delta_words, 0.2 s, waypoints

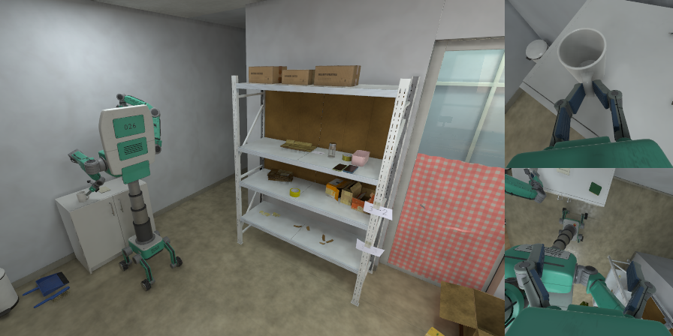R -1281 472 2436, 0 100 0, 59 0 81, 116. L -1696 1192 2172, -74 67 -3, -5 0 100, 15. Base. Camera 1269, 0 39 92, 100 1 0

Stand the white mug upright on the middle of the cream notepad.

R right 0 L right 0 tipaway 0 close 15 B500500500
